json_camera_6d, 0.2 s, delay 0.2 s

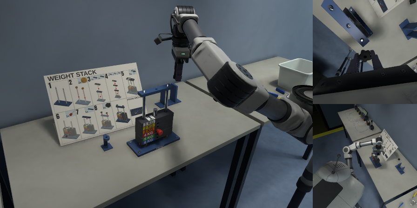R 83 -111 913, -5 87 49, -8 -50 87, 33. Base. Camera 652, 4 -87 -49
{"arm": {"position": [0.083, -0.111, 0.913], "rotation": [-0.996, -0.008, -0.094, -0.077, -0.495, 0.865], "gripper": 0.033}, "base": [0.000, 0.000, 0.000]}

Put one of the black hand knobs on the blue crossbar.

{"arm": {"position": [0.063, -0.106, 0.912], "rotation": [-0.995, -0.005, -0.101, -0.086, -0.495, 0.864], "gripper": 0.023}, "base": [0.000, 0.000, 0.000]}
